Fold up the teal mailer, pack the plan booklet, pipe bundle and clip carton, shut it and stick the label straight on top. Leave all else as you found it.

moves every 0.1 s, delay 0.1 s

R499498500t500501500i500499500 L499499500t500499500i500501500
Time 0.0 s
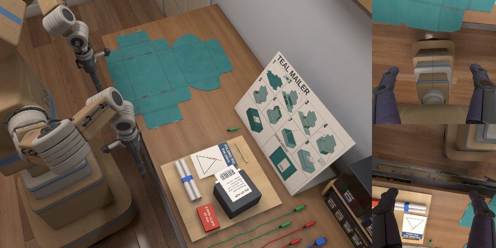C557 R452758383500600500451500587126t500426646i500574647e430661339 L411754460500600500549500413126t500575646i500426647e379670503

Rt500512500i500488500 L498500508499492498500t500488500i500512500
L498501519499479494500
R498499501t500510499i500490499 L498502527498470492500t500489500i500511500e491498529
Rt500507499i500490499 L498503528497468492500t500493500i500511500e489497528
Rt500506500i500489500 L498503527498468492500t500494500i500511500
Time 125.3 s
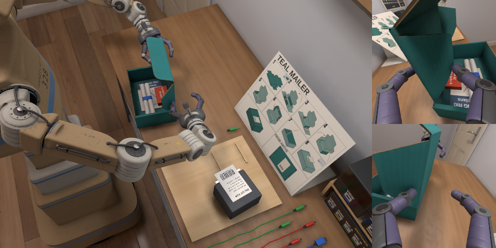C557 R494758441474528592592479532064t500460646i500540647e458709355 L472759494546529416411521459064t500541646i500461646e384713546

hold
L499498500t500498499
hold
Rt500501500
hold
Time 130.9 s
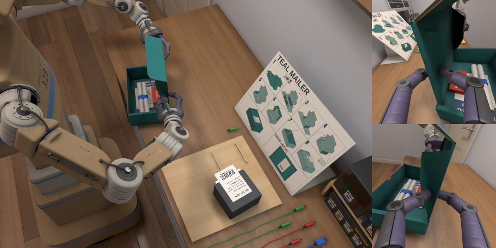C557 R478759447484528595597484521007t500487643i500511643e453711341 L475758495546525415411514456002t500515643i500497643e386714543

R496500504t500514495e504497506
R496500504500502500500t500515493i500483493
R496500504502507500500t500515493i500483493
R496501505502512500500t500516492i500482492
R497501505503516500500t500517492i500480491
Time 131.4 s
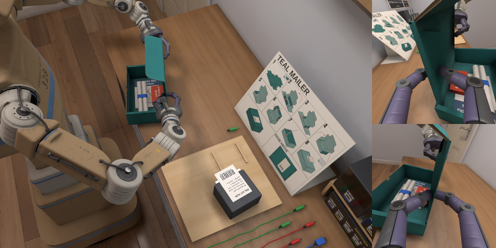C557 R478759448487528595597484518000t500491644i500506642e452711340 L475758495546526415411514456002t500515643i500497643e386714543

R498501505503518501500t500517491i500479489
R498501505502516501500t500517491i500477488
R498501505501513501500t500517491i500475487
R498501504501508501500t500518491i500474486
Rt500518490i500472484
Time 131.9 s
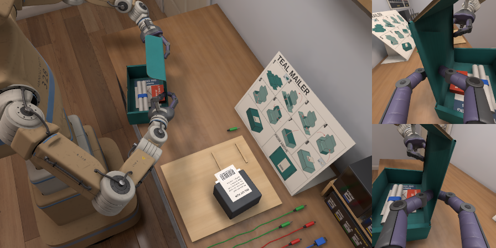C557 R478759448513524596598486490000t500492643i500508643e447716335 L475758496546526415411514456001t500514642i500496643e386714543

Rt500518490i500471483
Rt500519489i500470481
R500501503 L499499495500499499500
R506500501500497500500 L500499494500497500500i500534474
R512499499500494500500t500518490i500470482 L501499493500494500500
R516499498500493500500 L502499492500492500500
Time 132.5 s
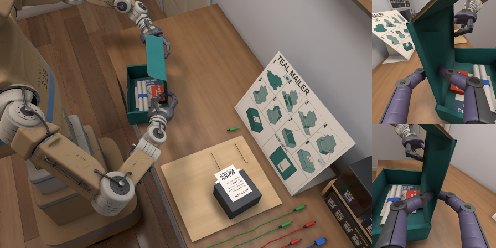C557 R479759448514524596598486489000t500493643i500508644e447717335 L475758496548526416412514454001t500514642i500496643e385714544

R516500498500492500500 L502499492500491500500
R516500498500492500500 L502499491500491500500
R517499498499492500500 L501499491500492499500
R517499499499492500500 L501499491499492499500
R517500499500492499500 L502499491499491499500
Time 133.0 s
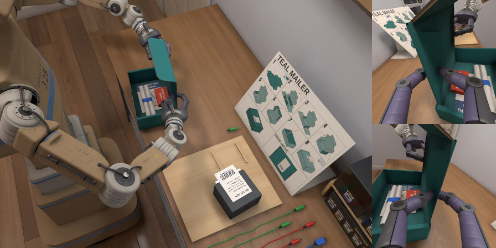C557 R487759447500524597599486503000t500493643i500508644e451715340 L477758493560526424420514442001t500514642i500496643e379719548

R517500499500491499500 L502499490500491500500
R515499499500492500500 L501498491500492500500
R509499500499495500500 L500498493
L500499496499498499500
hold
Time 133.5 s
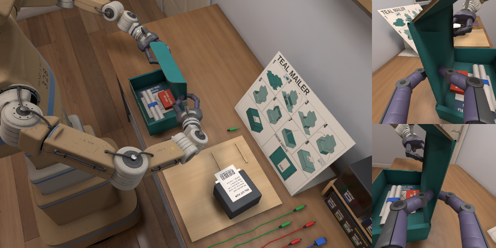C557 R495759446487523596598486517000t500493643i500508644e456713351 L478758490569526432428514432001t500514642i500496643e375723549

hold
Rt500513493i500477487 L498499497t500482492i500528482
R497499500t500505498i500492497 Lt500494498i500511495
R494499500t500499500i500501500 L497499496t500501500i500499500
R493500500t500497500i500503500 L497499496501501500500t500503500i500497500
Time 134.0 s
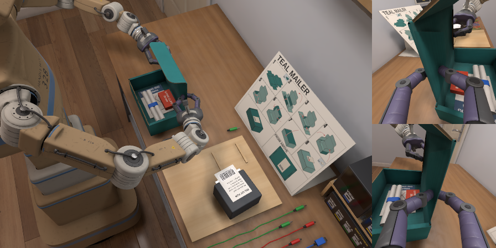C557 R495759446486524596597486517000t500492643i500509644e456713351 L478758490569525433429514431002t500515643i500496644e375723549

R493501499500498496500t500495500i500504500 L497500497503504497500t500505500i500496500
R495500499500495492500t500484502i500512501 L496500499505509494500t500514502i500482501
R497496498500493488500t500482503i500513501 L491498505508514492500t500516503i500479501
R498493497500492490500t500482503i500513501 L488496509508516493500t500516503i500483501
R500497494497492506500t500487502i500506501 L490500511498516506500t500512502i500494501
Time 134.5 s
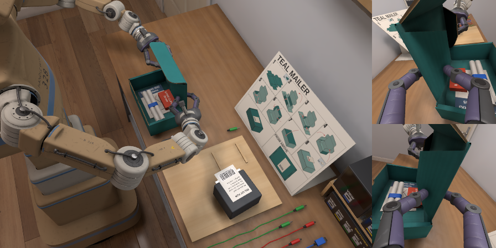C557 R493760445484525595595479522021t500481644i500519646e456712351 L476759489564526428424521439024t500525644i500484645e377721549

R501503491493492522500i500500501 L493504510488514520500t500506501i500500501
R503502489494494520500t500497500i500498500 L495502510489510519500t500498500
R503499488497498510500t500505500 L494498511495505509500t500494500
R503498486499505503500t500508500 L492497513498497502500t500493500
R504498484500511501500 L491497516499490500500t500494500
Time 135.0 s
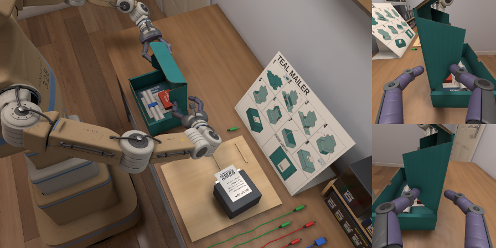C557 R494760440468527591594497534043t500467646i500526647e459711362 L472760495541527413409503458045t500535646i500474646e388714542

R502498489 L493498511500491500500t500493500
R500498496500503500500
hold
R499499500 L499499500
hold
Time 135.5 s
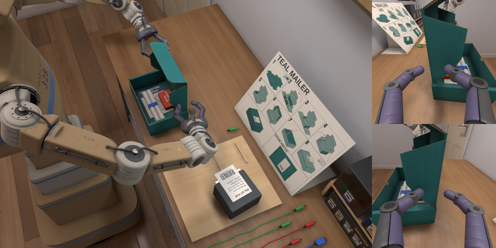C557 R496760436477526594597497524036t500473647i500526646e457711353 L470760500550527417414503449036t500526646i500474646e380717549

hold
R498497499 L497498500
hold
hold
R498498500
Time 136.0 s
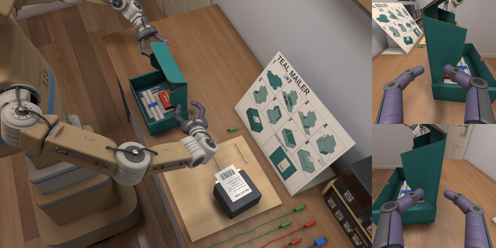C557 R496760435477526594597497524036t500473647i500526646e457711353 L470760500550527417414503449035t500526646i500474646e380717549

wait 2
R489502488493498497500t500489499i500512500 L496478507497498506500t500504500i500496500
R478506476484496495500t500479499i500522500 L494458514495496512500e491477519
R469509476478494494500e500462476 L496445511493493518500
R464513485474492494500t500489500 L500443503492492523500
R465515500476493495500 L507452490493493521500
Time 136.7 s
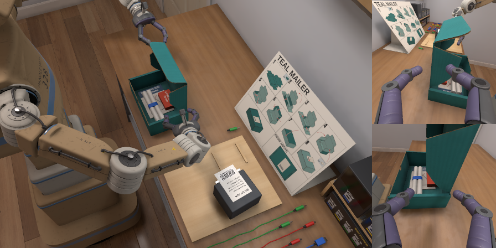C557 R487764428474549583595497531074t500454646i500545647e457702344 L469743504551530419420482443043t500530646i500471647e376709555

R469516510482495496500 L511466478494494515500e518494489
R480510510490497497500 L513483467497497508500e522506480
R492502504496498499500 L512495465e522510477
L507499477500500500500
L501499491
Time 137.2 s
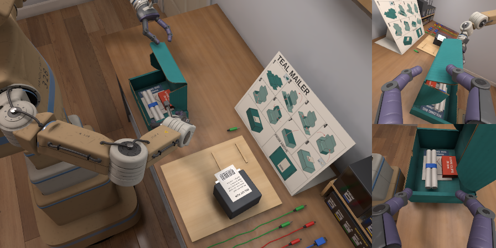C557 R477770430472567569593500537079t500452646i500547646e458694345 L476732490549534420429463440043t500530646i500470647e383707550

hold
L498498501
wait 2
R499499500 L499499500
R499499501
R499499501 L499499500
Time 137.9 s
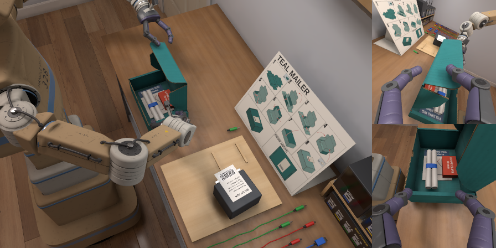C557 R477770430472567569593500538079t500452646i500547646e459694346 L476732490550534420429464440043t500530646i500470647e384708549

hold
hold
hold
R500506500
R500512501
R499512501500499500500
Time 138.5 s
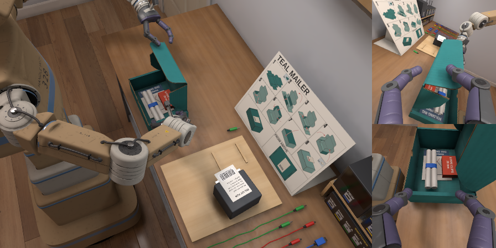C557 R477770430472567569593500538079t500452646i500547646e459694346 L476732490550534420429464440043t500530646i500470647e384708549

R499508501 L498499500
R498508500 L495504500
L493510499501500499500
Ri500501501 L494508500504502494500
L496505500507504489500
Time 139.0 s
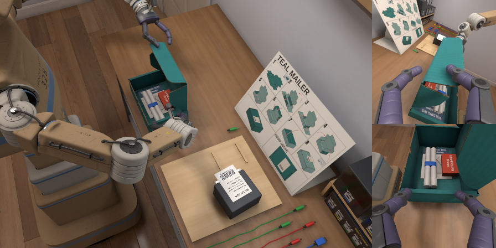C557 R478774430471566570593500538079t500451646i500547646e459696348 L475734490550534420429464440043t500530646i500470647e383709549

L496503500508506486500
L495505499509506486500
Rt500502501i500502502 L488512497508505488500
L480520493507504490500
Ri500503502 L471522489507505489500t500499499
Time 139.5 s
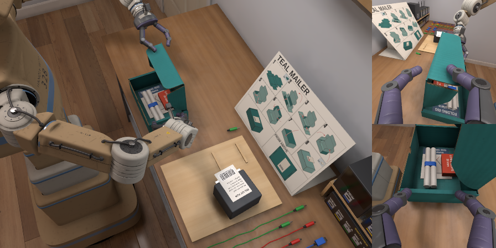C557 R478774430471566570592500538079t500451646i500546646e459696348 L473737489551534421419487443044t500531646i500470647e380711551

Rt500503500 L467521488508506486500
L467522488510507484500
Ri500504501 L470523489511508483500
Rt500503500 L474525490512509482500
L478523492511508483500t500495499i500509498
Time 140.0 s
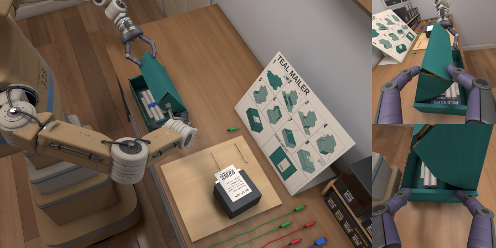C557 R478773430472566570593500538079t500451646i500546647e459696348 L457749483551534421414520453046t500531646i500468647e368720555

L486516495507505489500t500490498i500516496
Rt500504500 Lt500485497i500523494
Ri500504500 Lt500488497i500520495
Ri500505500 Lt500492499i500514497
L499500500501501499500t500494499i500510498
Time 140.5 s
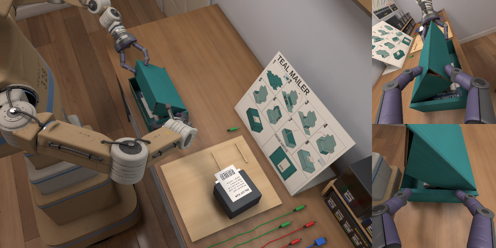C557 R478773430472566570593500538079t500451646i500547647e459696348 L451756481550534421415538463037t500527645i500473646e364723556

Rt500504501i500505501 L495505499504502494500i500511498e499498502
L492511498506504490500i500510498
L491513498507505488500t500495499i500509498
L491514498508506487500i500507498
L492514499509506487500t500497499i500506499
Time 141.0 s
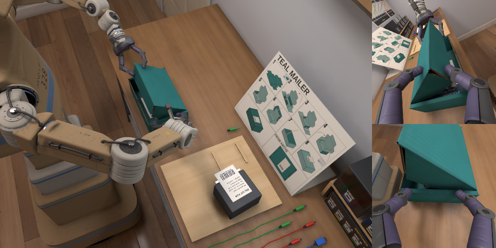C557 R478773430471566570593500538079t500452646i500547646e459696348 L449760480550534421419551470037t500527646i500474646e362723556

L493515500508505488500i500504499
L494515500508505487500t500499500i500503500
Rt500504500i500505501 L495513500508505488500i500502500
L496508500505503493500t500497499i500503499
Lt500498499
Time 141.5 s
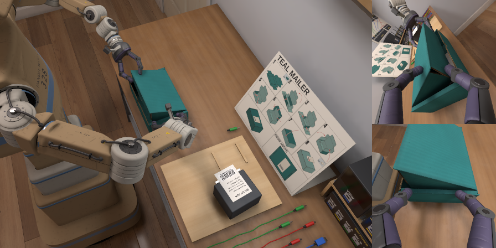C557 R478773430471566570593500538079t500452646i500547646e459696348 L445768479550534421431571487038t500528646i500473647e360726556

Li500503499
L500499501t500497499i500506499
R498506499 Lt500493499i500511498
R500495496 L498500499496498505500t500492498i500513497
R503481490 L496501498493495511500t500491498i500513497
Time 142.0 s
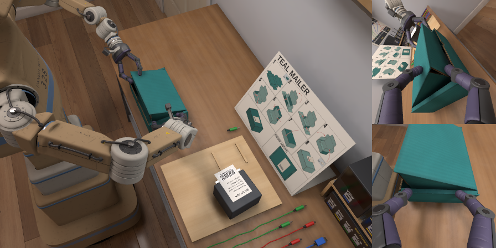C557 R477773430472566570593500538079t500452646i500548647e459696348 L445769479550534421432573489037t500527646i500473646e360726556

R506465482t500499500i500501500 L495501497491494514500t500494499i500510498
R507460474t500497500i500497499 L494501496491494515500t500497500i500506499
R505472481i500496499 L494501496491494515500t500499500i500504499
L495501496491494514500t500499500i500502500
L496502497491494514500t500501500i500501500
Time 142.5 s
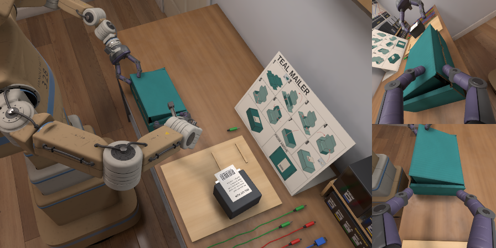C557 R481760421472567569593500538079t500453646i500549647e457688340 L443770478550534421419552471030t500523645i500477646e358728555

L496502497491494514500t500505501i500496501
L496502497491494514500i500496501
L497502497491493515500i500496500
L498502497491493514500i500497500e501502498
L498502498490494514500
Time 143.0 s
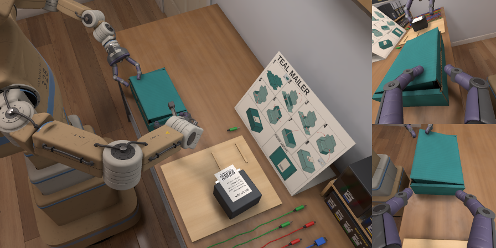C557 R481760421471567569592500538079t500452646i500548647e457688341 L442771477550534421414526457037t500527646i500473647e356731554

L499502498490494514500
L499503498491494515500
L499503499491494515500
L499503499492494513500i500501500
L499502499495496508500
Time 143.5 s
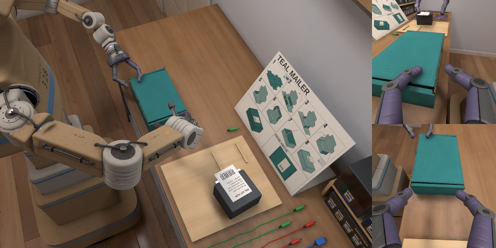C557 R481760421471567569592500538079t500452646i500548647e457688341 L442773475550534421417495445040t500527646i500471647e356733552

Li500502500
hold
Li500503500
R501498500499502498500t500505500i500494500 L498498501t500494500i500507500
R514493498496508490500t500511500i500488500 L498489506t500488500i500513500
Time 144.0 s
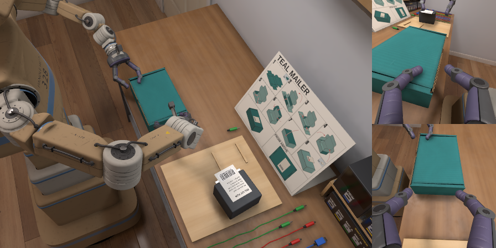C557 R481760421472567569592500538079t500453646i500548647e457688341 L442774475551534421421483442038t500527646i500472647e356734552

R529488495492514481500i500488500 L501479511501501499500t500488500i500513500
R536486493490517477500t500511500i500488500e494483490 L508476512506504498500t500489500i500513500
R537487492490519476500t500511500i500488500 L517477510511507496500t500492497i500512495
R535490491490519476500t500512500i500488500 L526483507517511495500t500496500i500505500
R534492488489519475500t500504499i500495499 L531487503522513494500t500491496i500514494
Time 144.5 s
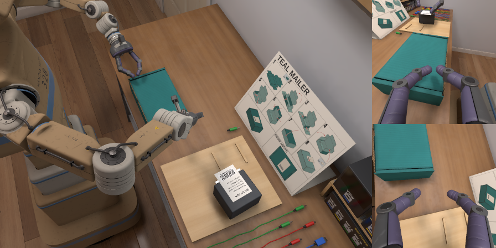C557 R498755418515579560595471515044t500470646i500530647e454682335 L447765480547541422416492446003t500510645i500491645e360727555

R532494484489519475500t500514496i500479494 L533488501524514493500t500501501i500498502
R529496482490519476500t500504499i500495499 L532489501524514493500t500493498i500510496
R526499480490519476500t500515495i500480493 L532489501524514493500t500503502i500496502
R524501479490519475500t500497502i500504503e509505516 L530490501523513493500
R519503478490519475500i500507503e509513519 L518493500515508496500
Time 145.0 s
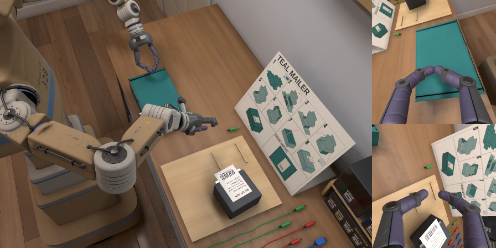C557 R515754409560572535578437496017t500482644i500515644e454682336 L463761481535565432407519470000t500508645i500494645e386709547

R515504478489519475500e510527519
R510506478489519475500e508537518 L499498501
R505508477490519476500e507534521
R501511475490520476500
R498512475489519475500
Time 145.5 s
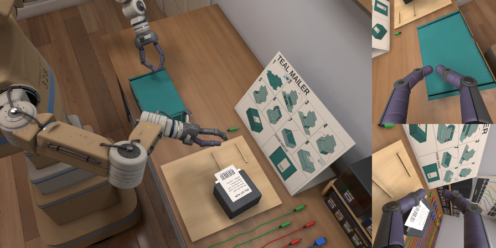C557 R524756394593537494537408490028t500478646i500522646e458694344 L468759482533572439406526480004t500511646i500491646e392702541

R496513475489519474500 L498499500
R496511477490518476500
R496507486493512485500
hold
hold
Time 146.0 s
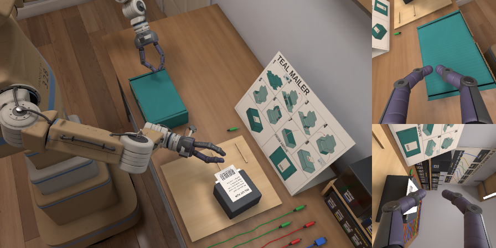C557 R524761383594500465500400500028t500477646i500522646e459709360 L468759482533572439406526480004t500511646i500491646e392702541

hold
R499517499t500505500i500495500
R499533498500501500500
R501535494t500505500i500495500
R503525490t500503499i500495499
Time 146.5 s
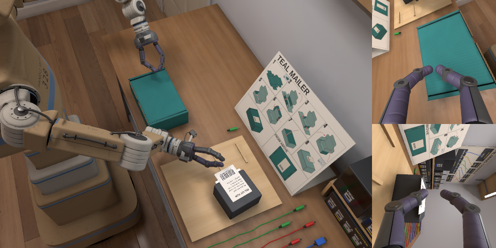C557 R524768383593500464500400500021t500481646i500519647e458714364 L468759482533572439406526479004t500511646i500491646e392702541

R506513485t500510496i500485494
R508504482t500503499i500495498
R505499487t500498501i500503501
Ri500508504
hold
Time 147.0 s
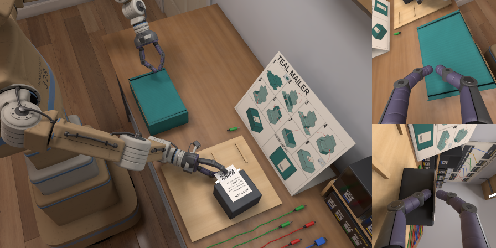C557 R527776376593500464500400500011t500486645i500513645e457717366 L468759481533572439406526479004t500511646i500491646e392702541

Ri500502501
hold
R499498500
Rt500504501i500494500
Ri500495500
Rt500505500i500495500
Rt500506500i500494500
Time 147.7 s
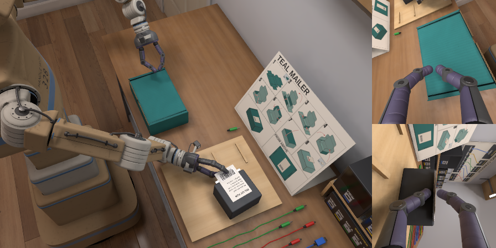C557 R527775376593500464500400500010t500487646i500513647e457717365 L468759481533572439406526479004t500511646i500491646e392702541

Rt500506500i500494500
Rt500505500i500494500
Rt500503498i500494497
Rt500512493i500479488
Rt500522485i500465475
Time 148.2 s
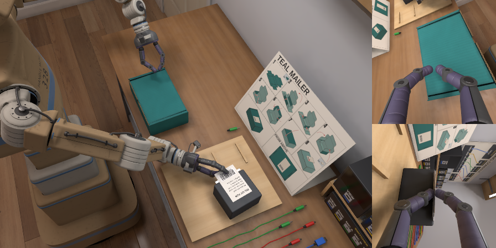C557 R527775376593500464500400500000t500493646i500508647e457717365 L468759482533572439406526479004t500511646i500491646e392702541

Rt500529479i500457465
Rt500528480i500458466
R494494507
R488487519501500502500t500527482
R483475527503499506500i500459467
R486458521504498511500
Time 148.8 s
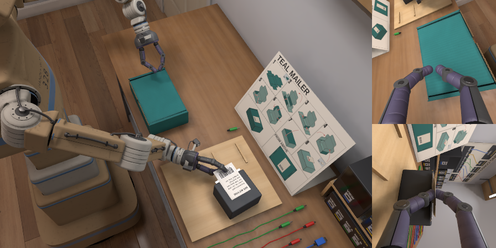C557 R526774379593501464501400500000t500496644i500506645e457716365 L468759481533572439406526480004t500511646i500491646e392702541

R487456520504492515500
R484467528504485516500
R479480535504480516500
R476488540504478516500
R472492542503476515500
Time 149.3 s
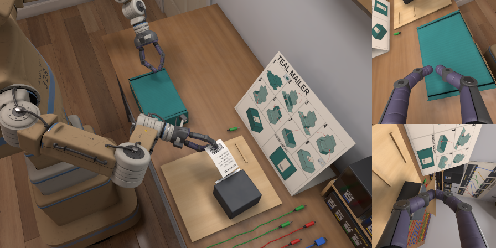C557 R518759392594525479525403495000t500496644i500506645e458705348 L468759481533572439406526480004t500511646i500491646e392702541

R468494543503475512500
R465495544504475509500
R463496545504475507500e512456517
R462498542504475505500e513449528 Le502500498
R463499538504477504500e510462530
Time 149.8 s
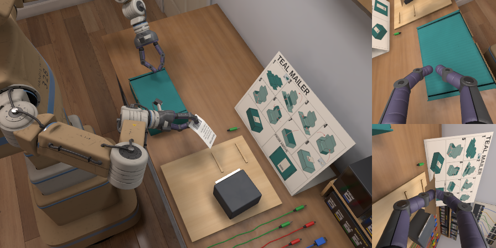C557 R501757417585547525547412506000t500496644i500506645e459694346 L468759481533572439406526479004t500511646i500491646e392702541

R464499534504478503500e505495515
R461502534506477502500e500525500
R458503534509476500500e496542492
R457504534511476499500e492547488
R456506532512477498500e488547485
